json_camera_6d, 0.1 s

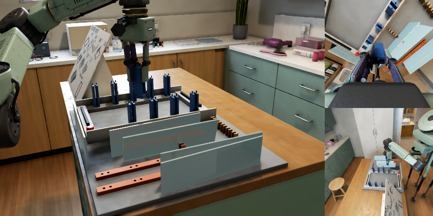R -63 -91 796, 4 93 37, 85 17 -50, 25. Base. Camera 405, -3 -93 -37
{"arm": {"position": [-0.063, -0.091, 0.796], "rotation": [0.529, -0.329, 0.783, 0.848, 0.166, -0.503], "gripper": 0.025}, "base": [0.000, 0.000, 0.000]}

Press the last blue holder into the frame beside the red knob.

{"arm": {"position": [-0.103, -0.086, 0.797], "rotation": [0.742, -0.267, 0.615, 0.670, 0.258, -0.696], "gripper": 0.000}, "base": [0.000, 0.000, 0.000]}
